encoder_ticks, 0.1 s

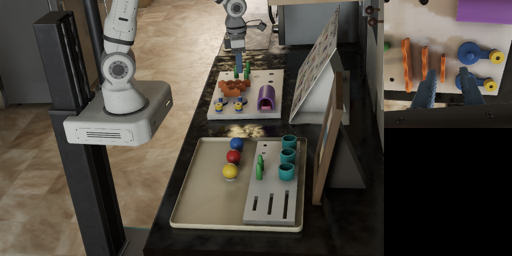R joints -22 13 123 0 44 8, 439 158 138, -1 0 -100, 25 -97 -1, 30. Torso joints 563. Base. Camera 871 -1664 939, -29 83 -48, 96 27 -11
1793,2197,3446,2053,2552,2137,30,563,0,0,2048

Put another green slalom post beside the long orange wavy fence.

1886,2201,3446,2047,2552,2009,30,563,0,0,2048
